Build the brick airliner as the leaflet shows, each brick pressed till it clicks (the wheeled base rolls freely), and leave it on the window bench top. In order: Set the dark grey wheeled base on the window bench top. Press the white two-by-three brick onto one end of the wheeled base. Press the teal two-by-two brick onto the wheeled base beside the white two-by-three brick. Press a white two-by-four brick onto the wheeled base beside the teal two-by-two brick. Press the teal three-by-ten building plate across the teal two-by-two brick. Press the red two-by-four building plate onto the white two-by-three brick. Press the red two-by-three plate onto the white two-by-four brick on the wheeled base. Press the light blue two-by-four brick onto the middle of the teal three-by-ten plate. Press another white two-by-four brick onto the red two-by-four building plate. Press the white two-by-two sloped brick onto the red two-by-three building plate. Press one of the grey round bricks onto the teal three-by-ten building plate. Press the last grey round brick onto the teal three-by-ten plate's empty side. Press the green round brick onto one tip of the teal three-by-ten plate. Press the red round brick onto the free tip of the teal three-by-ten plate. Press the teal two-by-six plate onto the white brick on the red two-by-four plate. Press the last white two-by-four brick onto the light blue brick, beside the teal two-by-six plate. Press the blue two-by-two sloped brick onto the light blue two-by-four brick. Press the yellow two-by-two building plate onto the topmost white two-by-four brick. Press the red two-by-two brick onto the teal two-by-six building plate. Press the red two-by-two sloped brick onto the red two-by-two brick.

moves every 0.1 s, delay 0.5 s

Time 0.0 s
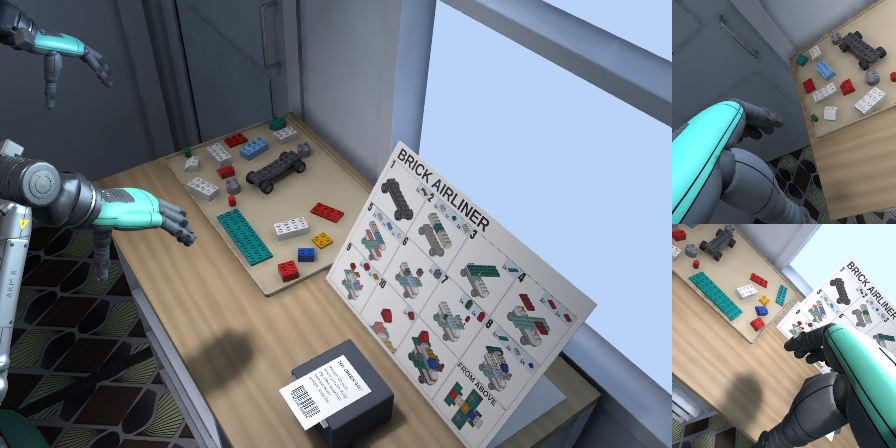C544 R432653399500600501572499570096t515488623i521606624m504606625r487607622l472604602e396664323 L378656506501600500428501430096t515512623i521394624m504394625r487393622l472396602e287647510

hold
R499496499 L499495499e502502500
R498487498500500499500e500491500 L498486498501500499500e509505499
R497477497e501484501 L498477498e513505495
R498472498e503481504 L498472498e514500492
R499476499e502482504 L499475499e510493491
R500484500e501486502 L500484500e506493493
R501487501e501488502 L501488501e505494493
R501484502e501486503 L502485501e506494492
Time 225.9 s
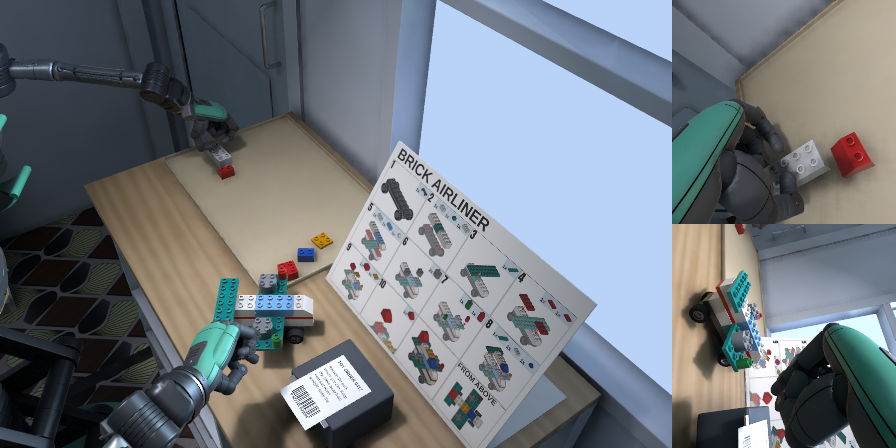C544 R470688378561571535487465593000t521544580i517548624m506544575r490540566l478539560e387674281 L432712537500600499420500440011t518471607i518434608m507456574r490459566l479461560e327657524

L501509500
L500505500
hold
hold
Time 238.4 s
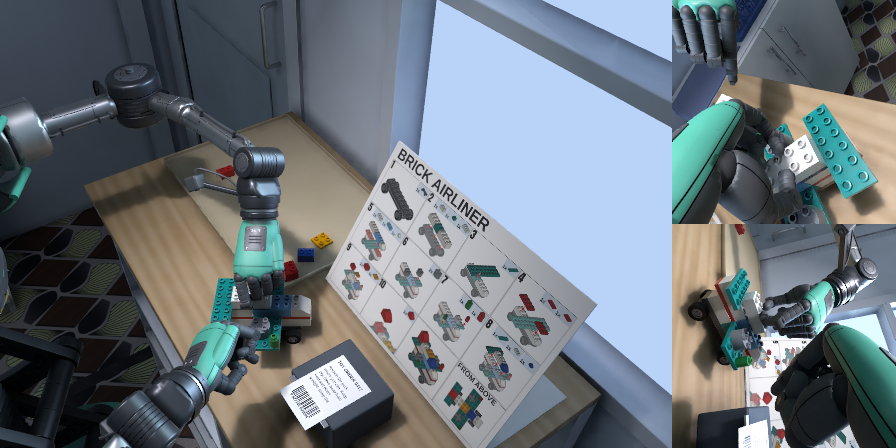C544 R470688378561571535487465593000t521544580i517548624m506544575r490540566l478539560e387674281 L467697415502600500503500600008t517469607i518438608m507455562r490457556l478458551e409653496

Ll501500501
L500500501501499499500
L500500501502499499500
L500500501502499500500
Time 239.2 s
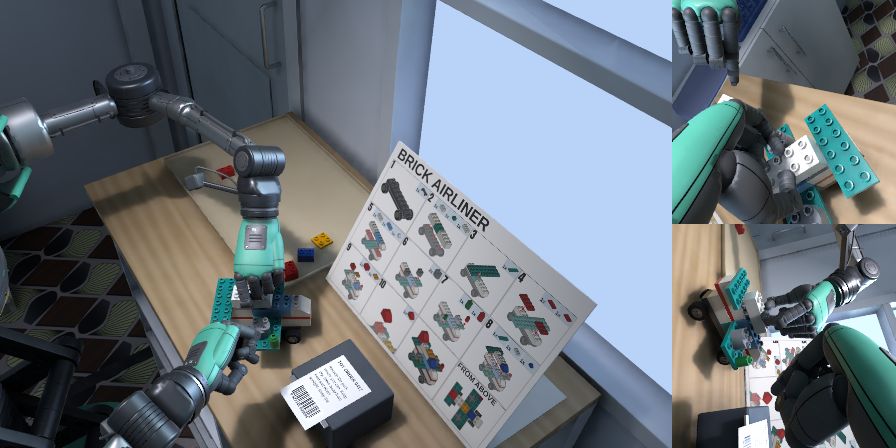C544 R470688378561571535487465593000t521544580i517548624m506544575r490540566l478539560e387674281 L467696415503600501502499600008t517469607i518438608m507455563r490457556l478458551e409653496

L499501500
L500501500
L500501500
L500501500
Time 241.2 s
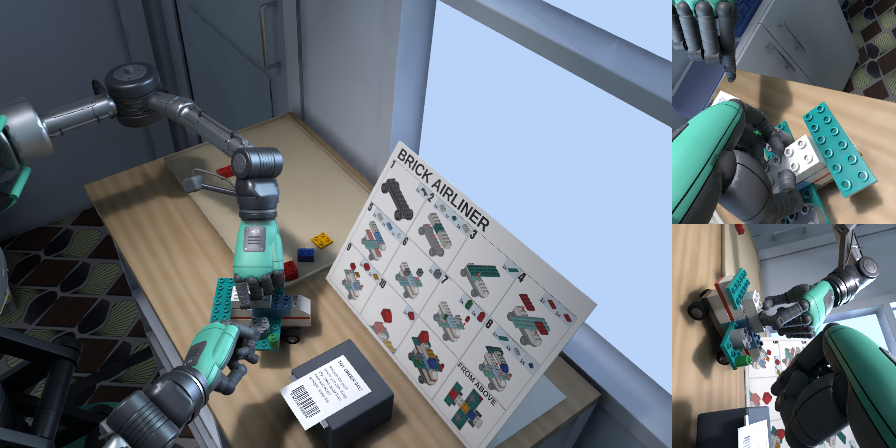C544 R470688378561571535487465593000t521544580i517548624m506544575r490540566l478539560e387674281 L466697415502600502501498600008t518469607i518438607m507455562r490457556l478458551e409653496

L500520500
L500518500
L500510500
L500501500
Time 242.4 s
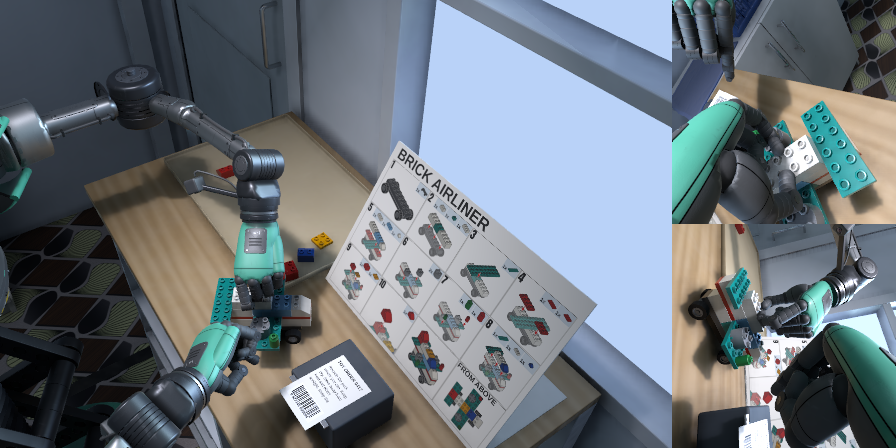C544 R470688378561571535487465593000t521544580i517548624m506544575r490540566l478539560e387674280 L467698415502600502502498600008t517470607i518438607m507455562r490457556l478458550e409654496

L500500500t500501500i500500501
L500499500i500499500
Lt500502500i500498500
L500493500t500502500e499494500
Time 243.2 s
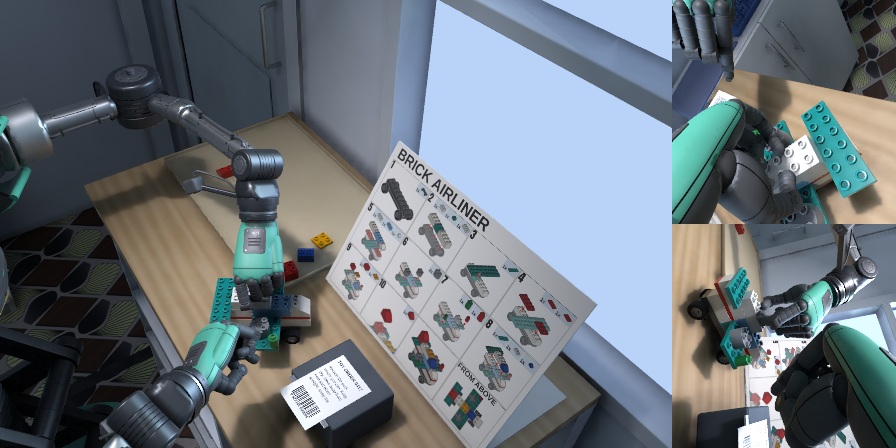C544 R470688378561571535487465593000t521544580i517548624m506544575r490540566l478539560e387674281 L466698415502600502501498600008t518470607i518438608m507455562r490457556l478458550e409654496

L500495500m499500506l500501504
Lr500500502l501501504
Lt500499499m500501503r500500502l500499503
Ll501500502
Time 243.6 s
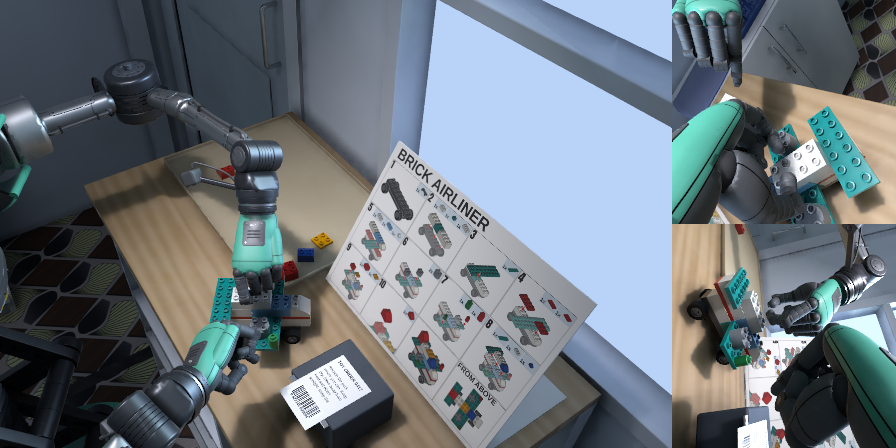C544 R470688378561571535487465593000t521544580i517548624m506544575r490540566l478539560e387674281 L466693415502600502502498600011t518472607i518436607m507456564r490458557l478460552e409651496

Lt500501502i499498504m500500501
Lt501509511i498489513
Lt500523518i497473517r500501501
Lt499534515i499465512
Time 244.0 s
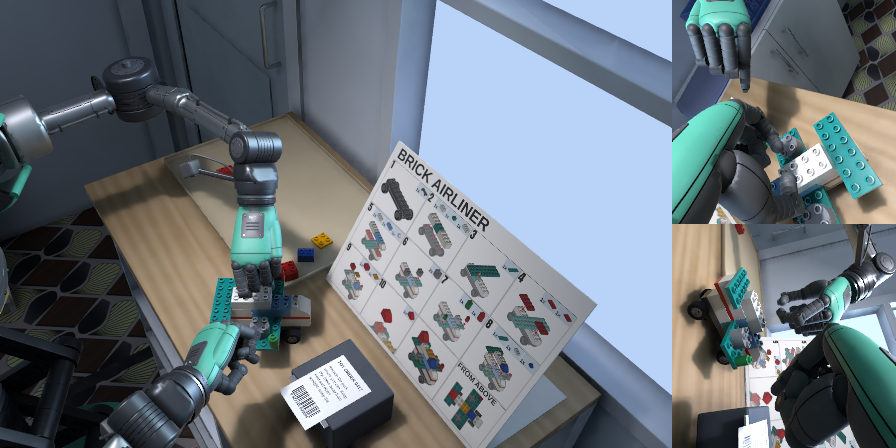C544 R470688378561571535487465593000t521544580i517548624m506544575r490540566l478539560e387674281 L466690415502600502501498600012t518472607i517434607m506456573r490459563l479461557e409650496

Lt499530507i500475504r500501501
Lt498519500i501488499r500500501
Lt498508498i500496499
hold
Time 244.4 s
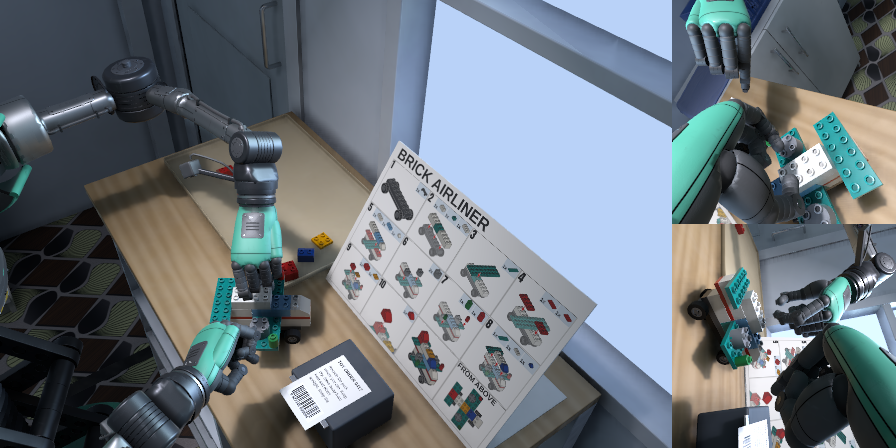C544 R470688378561571535487465593000t521544580i517548624m506544575r490540566l478539560e387674281 L466690415502600502501498600019t518476613i516428617m506457574r490459564l479461559e409650496

hold
L500496507500493500500t499498501i500502501
L499493516500486500500t500492501i500507501
L499493526500478500500t500488501i500512501
L500497533500472500500t500487500i500513500
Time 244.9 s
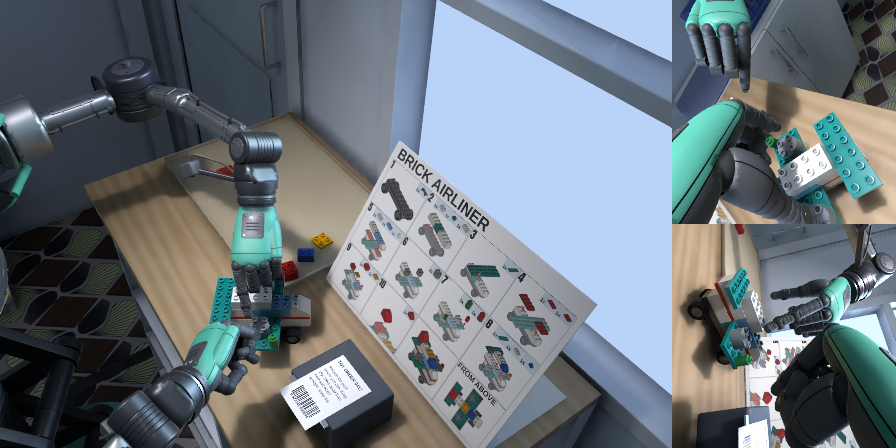C544 R470688378561571535487465593000t521544580i517548624m506544575r490540566l478539560e387674281 L466690415502600502501498600070t516511623i515396624m506457574r490460566l479461559e409650496

L502499537499467500500t500491500i500511500e471494529
L504500538499464500500i500511500e470492526
L508500537500463500500t500497498i500512500e473493521
L513500535500464500500t500492500i500510500e480493514
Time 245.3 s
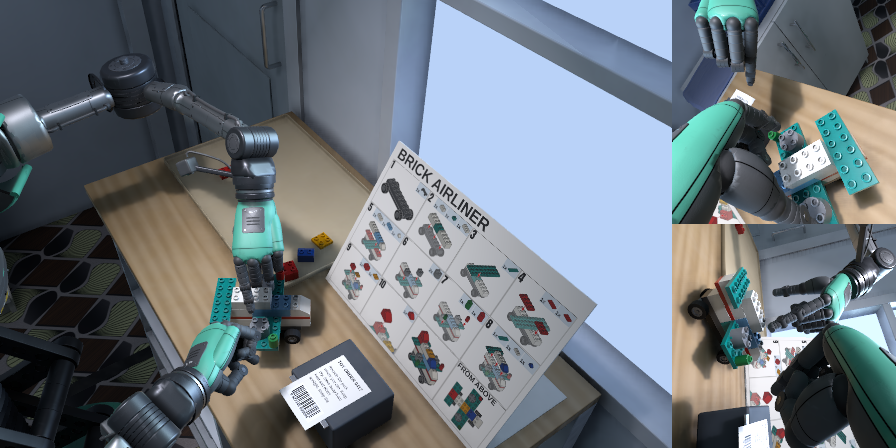C544 R470688378561571535487465593000t521544580i517548624m506544575r490540566l478539560e387674281 L466689418502600502492498600067t515510624i515399625m506457574r490460566l479461559e406649499

L517503534500464501500t500488500i500505500
L522505532500463500500t500493500i500501500
L526511530500463500500i500506499m500500499
L527518528500464500500i500501500m500500501
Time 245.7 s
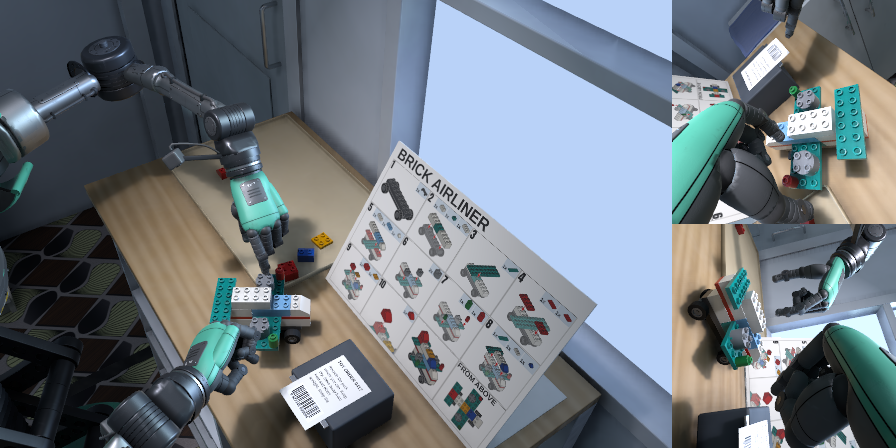C544 R470688378561571535487465593000t521544580i517548624m506544575r490540566l478539560e387674281 L468688435501600501443499582045t515496624i515416626m506457574r490460566l479461559e392646512

L525528524500469500500t500496500m500500501
L521536518500476499500t500499500i500499500m500500501e512506492
L512536510500485499500t500493499i500507499m500500499r500500499l500499499
L505528504501493500500t500498500i499500500m500500499r499500500l500499500
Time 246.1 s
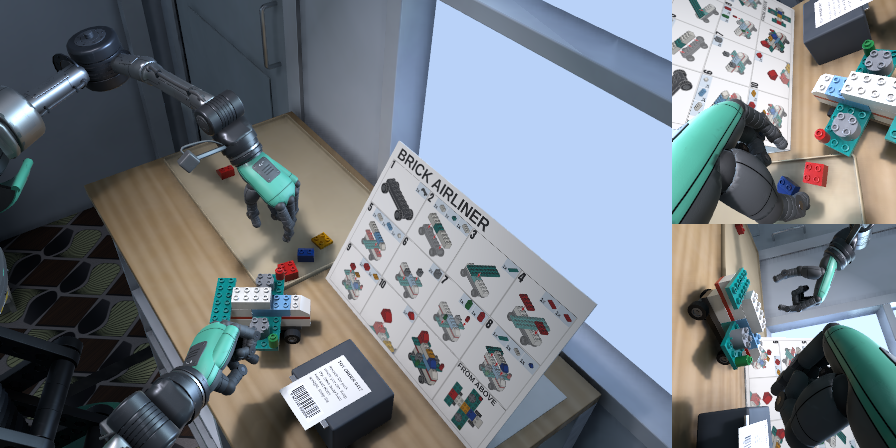C544 R470688378561571535487465593000t521544580i517548624m506544575r490540566l478539560e387674281 L474689448500600501412499548032t515487624i515423625m506457574r490460566l479461559e389645515

L501516501t500495500i500503500
Lt500500501i500496501m500500501r500500501l500500501
Li500498500
hold
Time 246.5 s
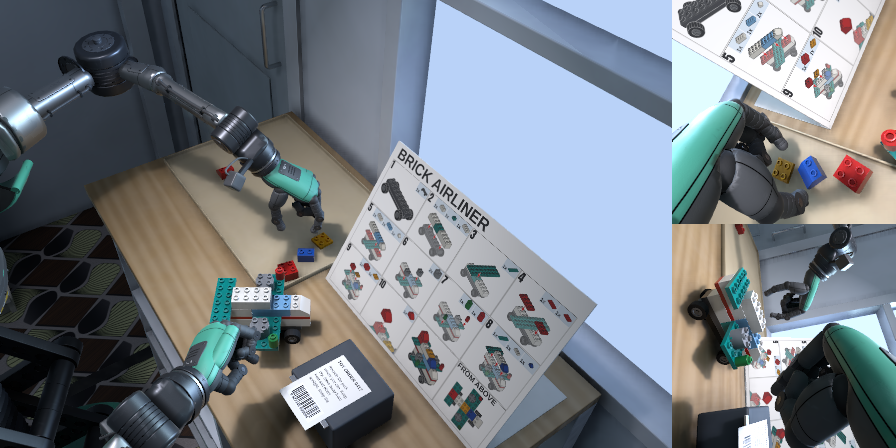C544 R470688378561571535487465593000t521544580i517548624m506544575r490540566l478539560e387674281 L485702459500600499400500503029t515485624i515425625m506457575r490460566l479461559e393647512

L500501500t500501500
L500509499
L500518498
L500521498
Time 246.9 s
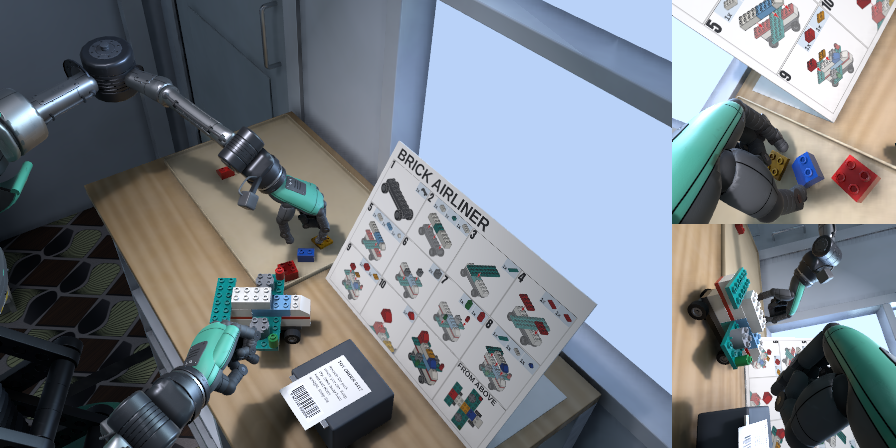C544 R470688378561571535487465593000t521544580i517548624m506544575r490540566l478539560e387674281 L486707459500600500400500499026t515482625i515425625m506457574r490460566l479461560e394649511

L500518499499500499500
L500510499
hold
hold
hold
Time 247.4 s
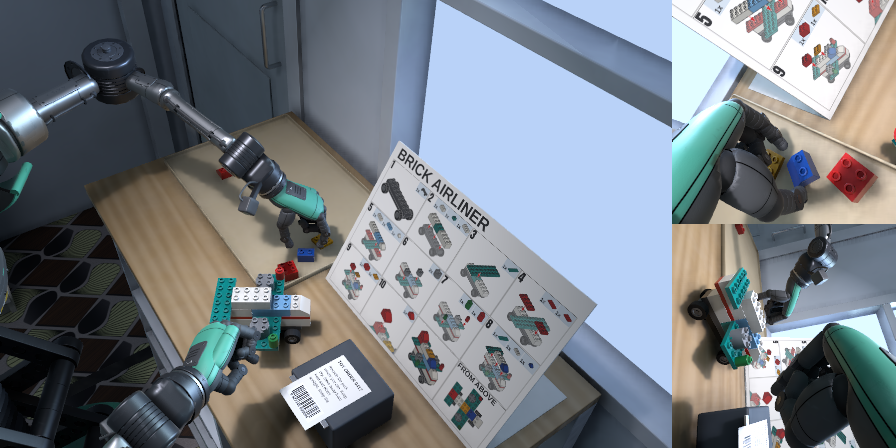C544 R470688378561571535487465593000t521544580i517548624m506544575r490540566l478539560e387674281 L486711459500600500400500499026t515482625i515425625m506457575r490460566l479461560e394650511

Lt500494500i500505500
hold
hold
Lt500495500i500505500
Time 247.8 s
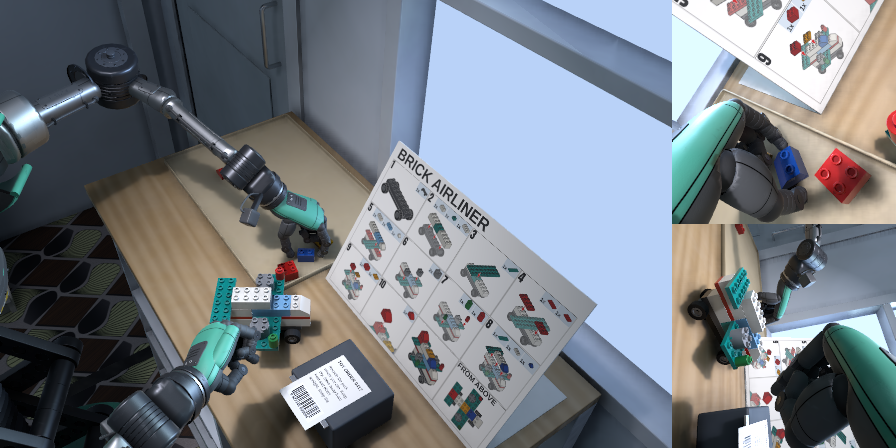C544 R470688378561571535487465593000t521544580i517548624m506544575r490540566l478539560e387674281 L486716458501600500400501500027t515482625i515425625m506457575r490460566l479461560e395652511

Lt500495500
Lt500495500i500505500
Lt500498499i500502499
Lt500493498i501507498m500500498r500500498l500500499
Lt501487497i502512497m500500497r500500497l500500497
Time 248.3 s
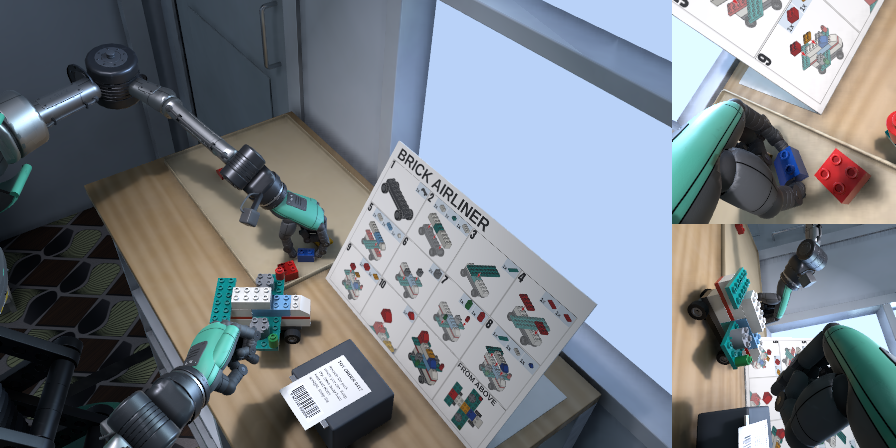C544 R470688378561571535487465593000t521544580i517548624m506544575r490540566l478539560e387674281 L486716458501600500400501500018t515476625i515429625m506457575r490460566l479461560e395652511

Lt501485496i502514497l501500497
Lm500500497r500500497
Lm500500497r500500497l501499497
Li501514496m500500497
Lm500500497r500500497
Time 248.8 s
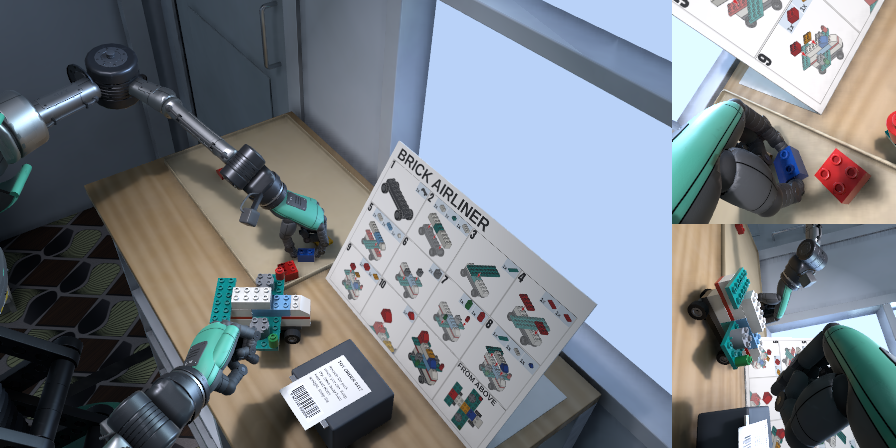C544 R470688378561571535487465593000t521544580i517548624m506544575r490540566l478539560e387674281 L486716458501600500400501500015t515474624i515432625m506457573r490460565l479461559e395652511

Lm500500497r500500497l500500498
hold
L500493500m500500497r500499497l500500498
L500483500
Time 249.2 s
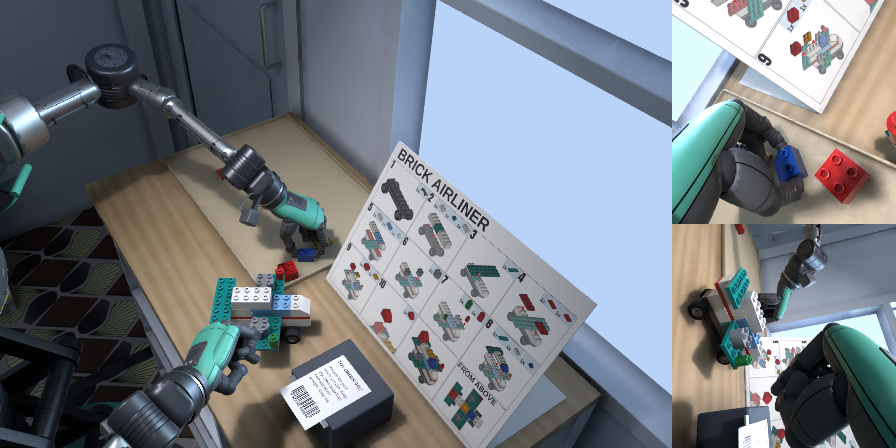C544 R470688378561571535487465593000t521544580i517548624m506544575r490540566l478539560e387674281 L486716458501600500400501500014t515473624i515431625m506457569r490460561l479460555e395652511

L499470498500502500500e499487500
L498460495501506500500m500499498r499499499l500499499
L497454488500514500500
L496455478500523500500
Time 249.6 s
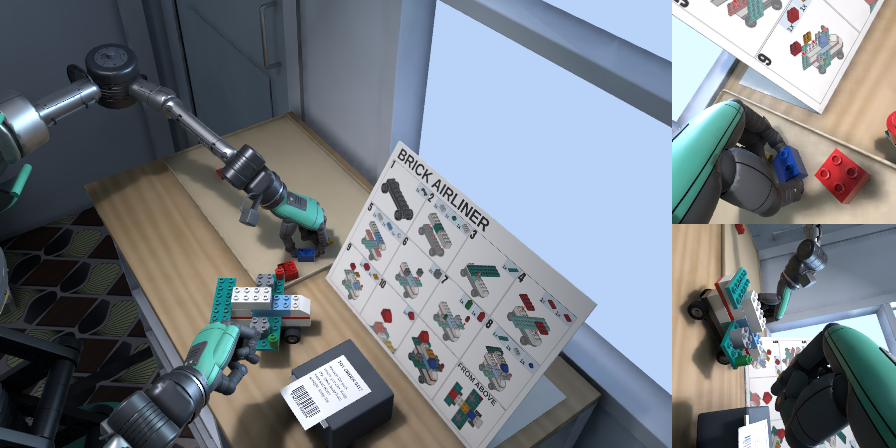C544 R470688378561571535487465593000t521544580i517548624m506544575r490540566l478539560e387674281 L486716458500600500400500500014t515473624i515432625m506457567r490460559l479460553e395652511

L495464471500530500500m500499499r500499499l500499499
L494475468500533500500
L494486468500534501500e510499491
L494492468499535500500e514502488
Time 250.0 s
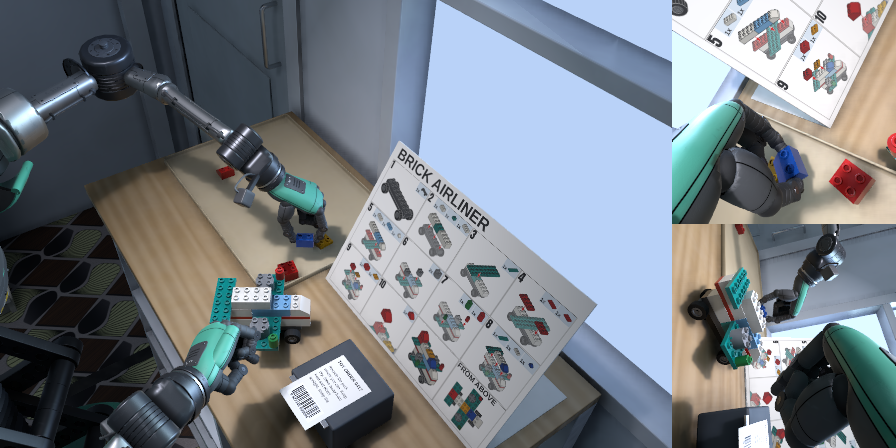C544 R470688378561571535487465593000t521544580i517548624m506544575r490540566l478539560e387674281 L485700456501600500400501509014t515473624i515432625m506456564r490458557l478459552e393647511

L494496468499535500500e516505486
L493499468500534500500e518508483
L494499468500534500500e520508479
L494499468499535500500e522508475
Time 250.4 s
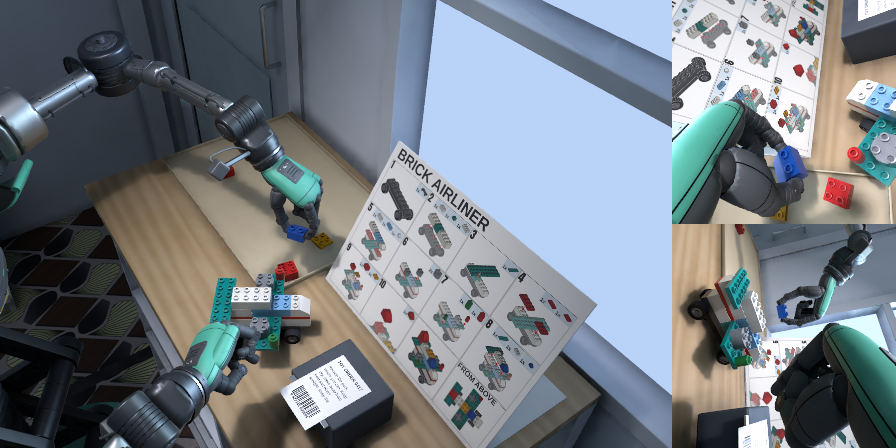C544 R470688378561571535487465593000t521544580i517548624m506544575r490540566l478539560e387674281 L483689443500600500415500552015t515473624i515432625m506455563r490458556l478458551e396645509

L494501470499533500500e522508473
L495500473499530499500e519506473
L496503478500524499500
L496507484500517500500
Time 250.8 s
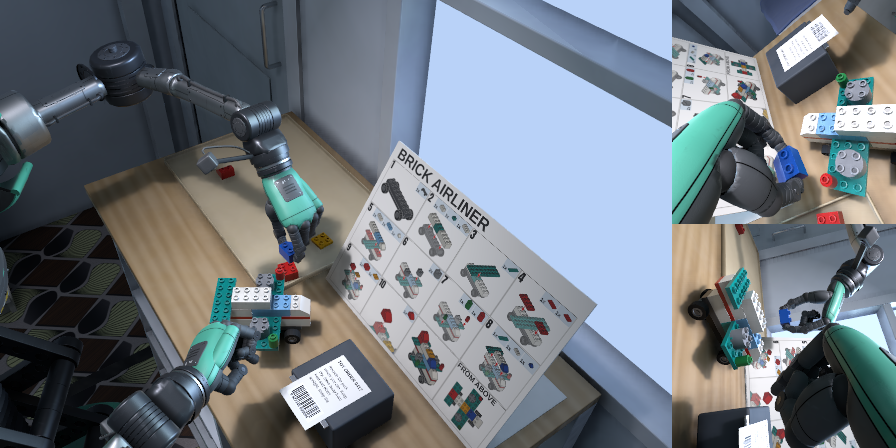C544 R470687378561571535487465593000t521544580i517548624m506544575r490540566l478539560e387674281 L480687430500600500450500587015t515473624i515432625m506455563r490457556l478458551e404647502

L497508491500510500500
hold
hold
hold
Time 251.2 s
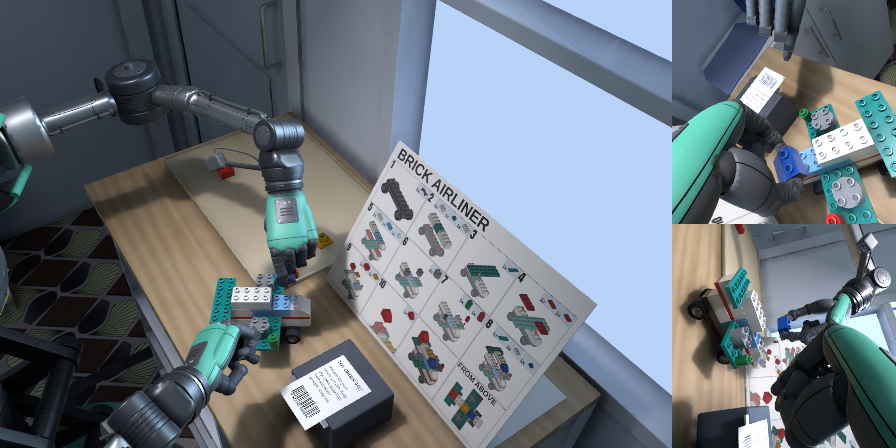C544 R470688378561571535487465593000t521544580i517548624m506544575r490540566l478539560e387674281 L479688419500600499487501599015t515473624i515432625m506455563r490457556l478458551e410650493

hold
L500506500500501501500
L499511501
L498514501500501501500
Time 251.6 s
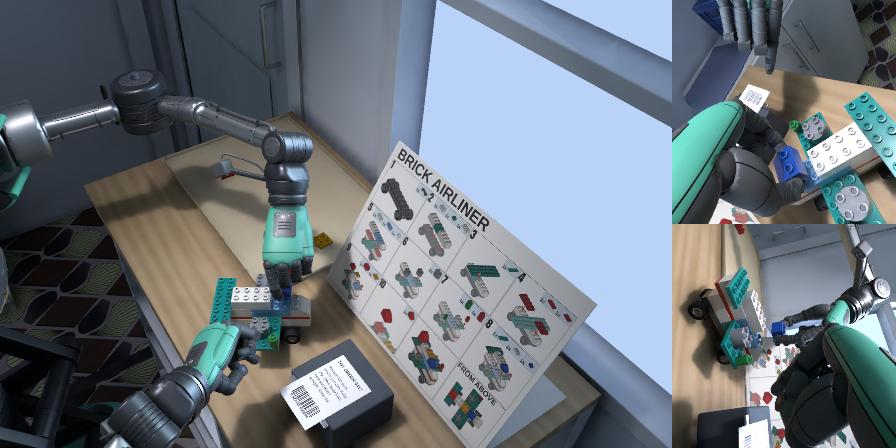C544 R470688378561571535487465593000t521544580i517548624m506544575r490540566l478539560e387674281 L478690416500600500500500600015t515473624i515432625m506455563r490457556l478458551e413651488

L498512500
L498509500
L498505500
hold
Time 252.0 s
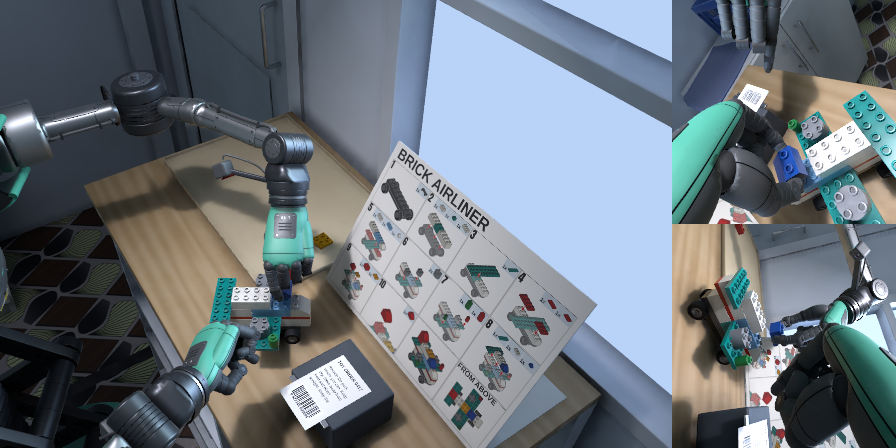C544 R470688378561571535487465593000t521544580i517548624m506544575r490540566l478539560e387674281 L478693416499600500501500600015t515473624i515432625m506455563r490457556l478458551e413653488

L499501500
L499501500
L500502500
hold
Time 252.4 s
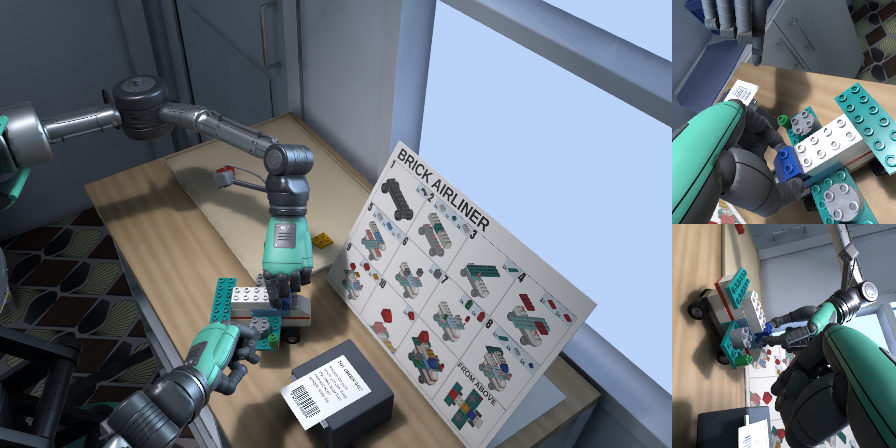C544 R470688378561571535487465593000t521544580i517548624m506544575r490540566l478539560e387674281 L477696416499600500501500600015t515473624i515432625m506455563r490457556l478458551e413654488

L500501499
L500501500
L500501501
hold
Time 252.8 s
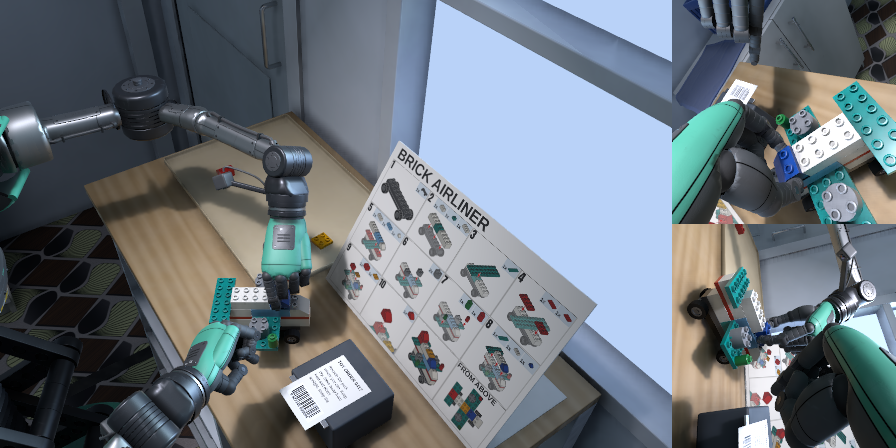C544 R470688378561571535487465593000t521544580i517548624m506544575r490540566l478539560e387674281 L477697416499600500501500600015t515473624i515432625m506455563r490457556l478458551e413655488

L500501500t500487497r500499500
hold
hold
hold
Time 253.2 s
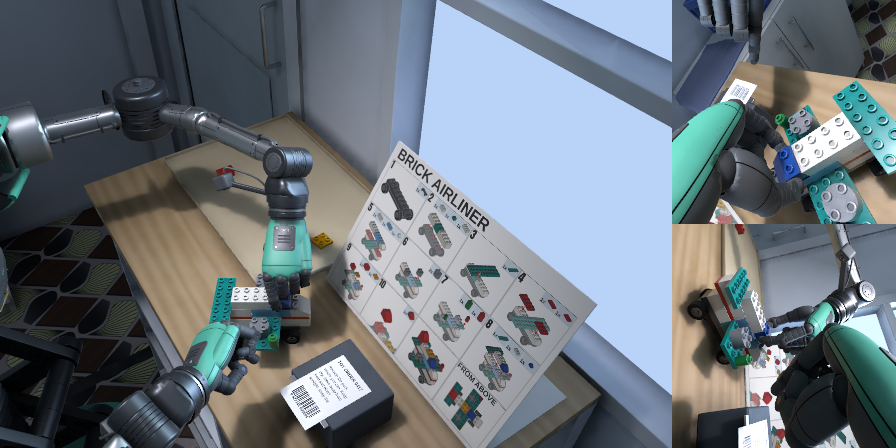C544 R470688378561571535487465593000t521544580i517548624m506544575r490540566l478539560e387674281 L477697416499600500501500600015t515473624i515432625m506455563r490457556l478458551e413655488

L500502500t501480494i504520494
L500503500t501478493i504522493
L500505500
L500508500
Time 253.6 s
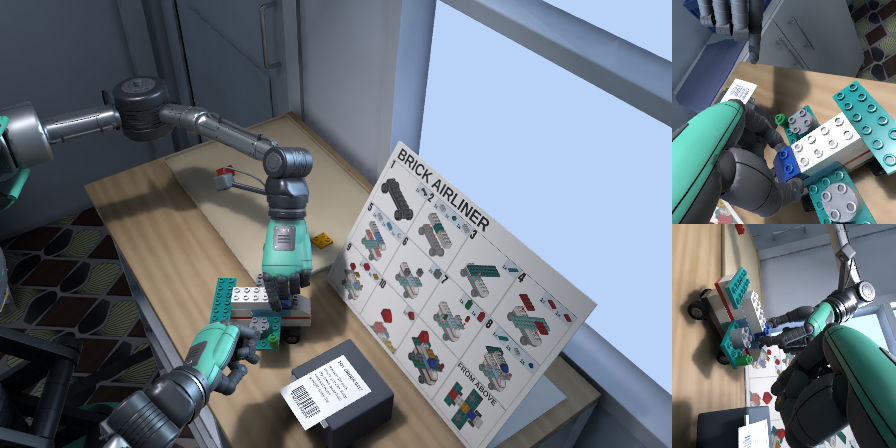C544 R470688378561571535487465593000t521544580i517548624m506544575r490540566l478539560e387674281 L477697416499600500501500600015t515473624i515432625m506455563r490457556l478458551e413655488

L500511500i503522493
L499513500
L500511501
L500510501
L500504500
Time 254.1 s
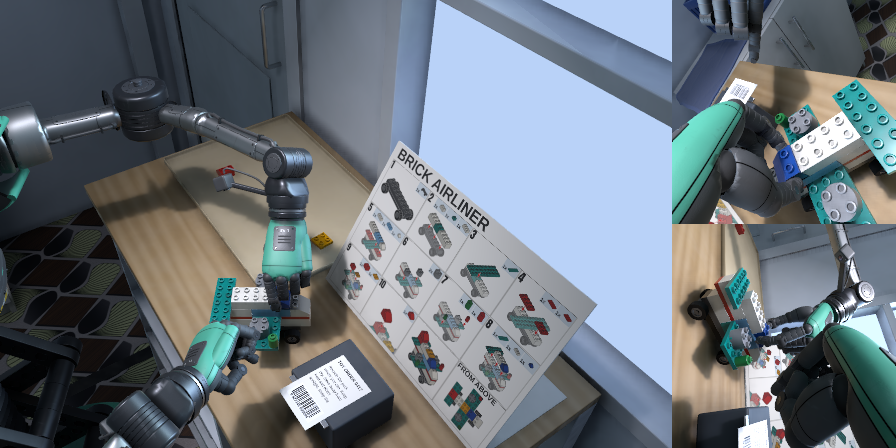C544 R470688378561571535487465593000t521544580i517548624m506544575r490540566l478539560e387674281 L477698416499600499501501600014t515473624i516432625m506455563r490457556l478458551e413655488

L499499500
L500498500
Le500496500
hold
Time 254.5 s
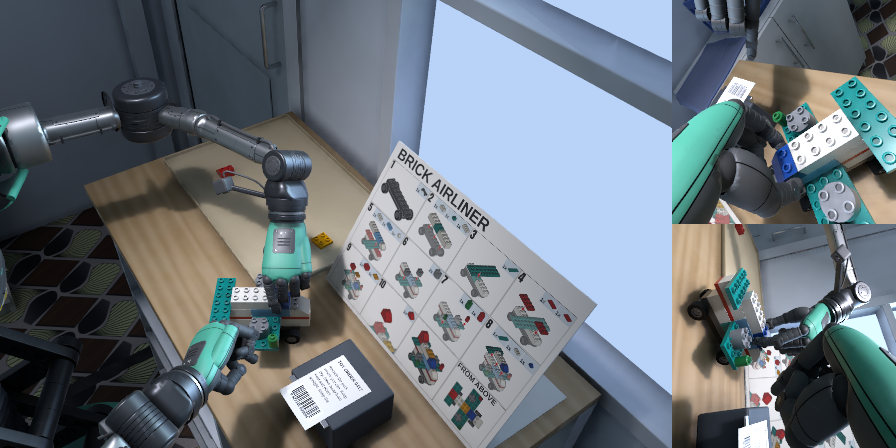C544 R470688378561571535487465593000t521544580i517548624m506544575r490540566l478539560e387674281 L477699416500600499501501600014t515473624i516433625m506455563r490457556l478458551e413656488

hold
hold
hold
Lt501488497i502513497
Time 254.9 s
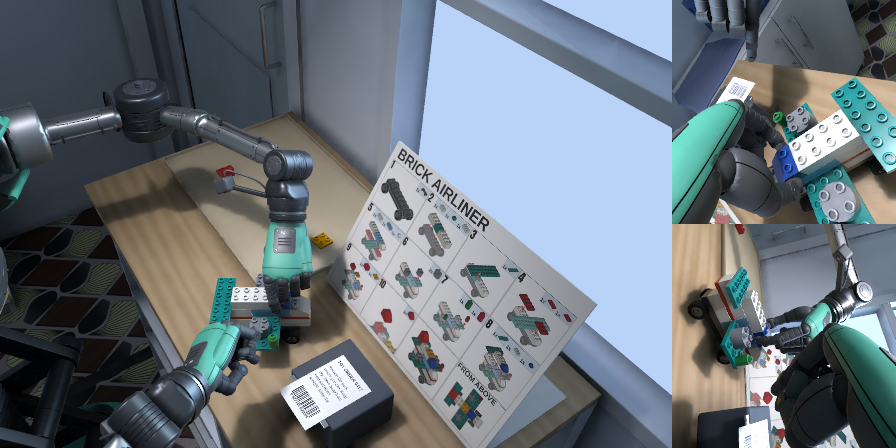C544 R470688378561571535487465593000t521544580i517548624m506544575r490540566l478539560e387674281 L477699416499600500501500600014t515473624i516432625m506455563r490457556l478458551e413656488

Lt500499500i500501500
Lt500501500i500499500
Lt500502500i500499500
Lt500502500i500498500
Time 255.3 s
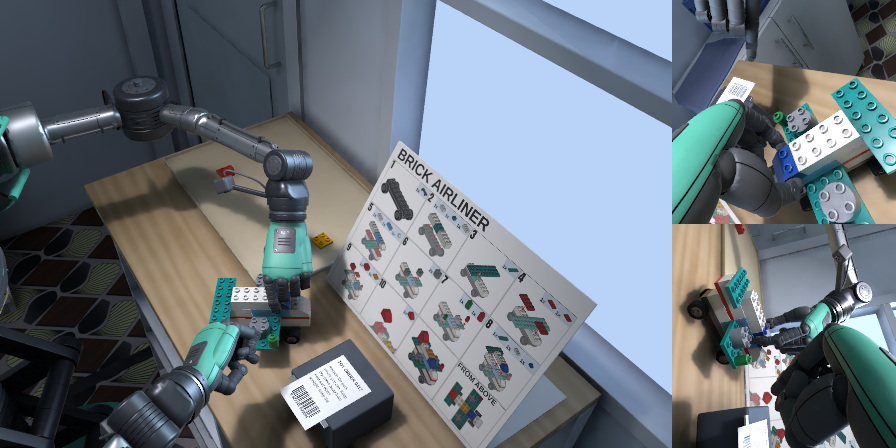C544 R470688378561571535487465593000t521544580i517548624m506544575r490540566l478539560e387674281 L477699416499600500501500600014t515473624i516432625m506455563r490457556l478458551e413655488

Lt500502500i500498500
Lt500505500i500495500m500501504r500501502l500501501
Li500497500m500502507r500502506l501502505
Lm500502508r500501504l500502504
Lm500500507r500502507l501502504
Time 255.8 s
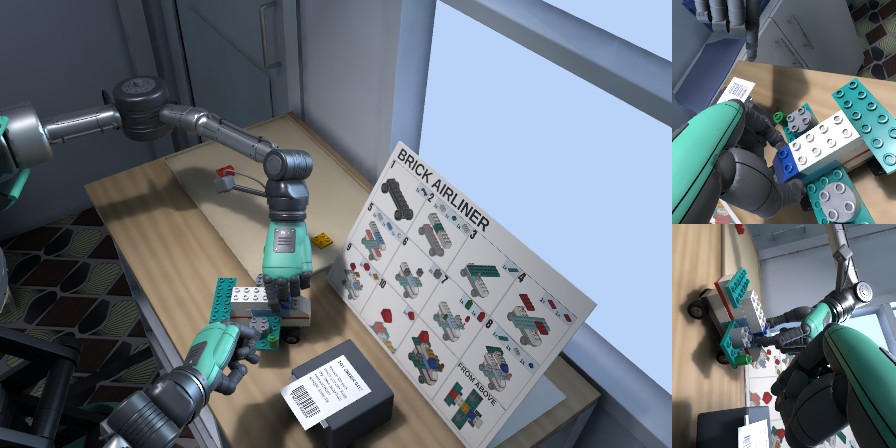C544 R470688378561571535487465593000t521544580i517548624m506544575r490540566l478539560e387674281 L477699416499600500501500600019t515476624i516429625m506455563r490457556l478458551e413655488

Lm500500505l500501504
Li499500500r500501504l501501504
L499496500r500500502l500500503
L500489500
L500484500r500500501
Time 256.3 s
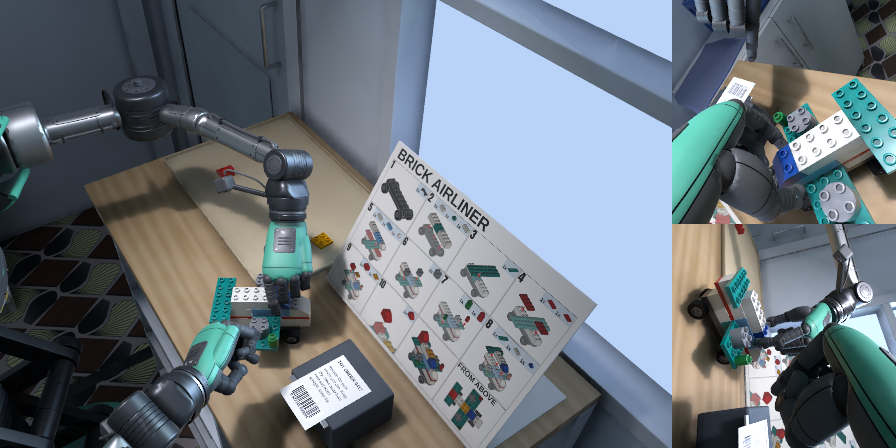C544 R470688378561571535487465593000t521544580i517548624m506544575r490540566l478539560e387674281 L477699416499600500501500600024t515480624i516426625m506457570r490458560l478460555e413655488

L500483500
L499487500
hold
L500498500
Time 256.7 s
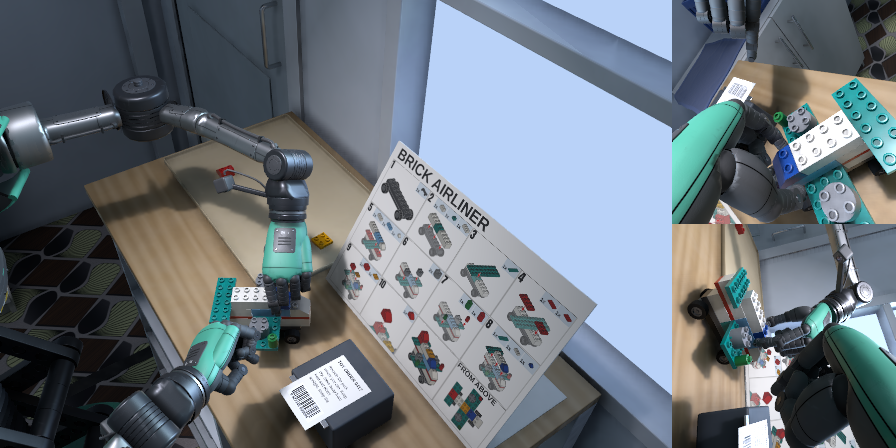C544 R470688378561571535487465593000t521544580i517548624m506544575r490540566l478539560e387674281 L477698416499600500501500600024t515480624i515426625m506457574r490460565l479461559e413655488

hold
hold
Lt500501500i500499500
Lt500507501i500492501
